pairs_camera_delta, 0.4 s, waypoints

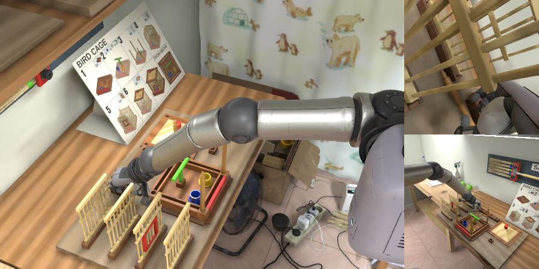R -201 159 1289, 6 57 82, -97 -15 18, 16, tips 14 19 90, 14 60 91, 5 36 63, -8 34 55. Base. Camera 1019, 0 -74 -67

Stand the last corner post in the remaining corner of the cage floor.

position x=-5 y=+21 z=+6 rotation rx=+0.0 ry=-0.1 rz=+0.0 grip=-1 index index_x=+0 index_y=+0 index_z=+0 middle middle_x=+0 middle_y=+0 middle_z=+0 ring ring_x=+0 ring_y=+0 ring_z=+1 | base forward=+0 left=+0 turn_left=+0.0
